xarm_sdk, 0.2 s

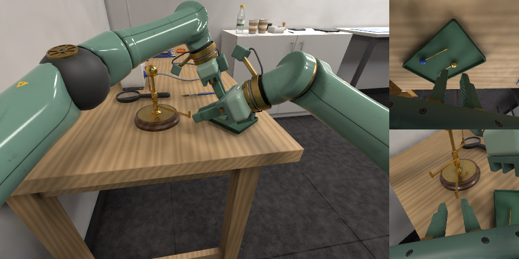R 669 200 64, -1 85 -53, 100 1 -2, 26. L 804 192 54, 21 -39 -90, 94 32 8, 23. Camera 308 40 279, 75 37 -55, 44 -90 0
right.set_servo_cartesian([669.0, 199.5, 63.9, -178.2, -58.3, 88.9])
right.set_gripper_position(200)
left.set_servo_cartesian([804.4, 192.3, 53.8, 175.1, 25.7, 106.8])
left.set_gripper_position(178)

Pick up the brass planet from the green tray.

left.set_servo_cartesian([804.0, 189.5, 39.7, 175.1, 25.7, 110.3])
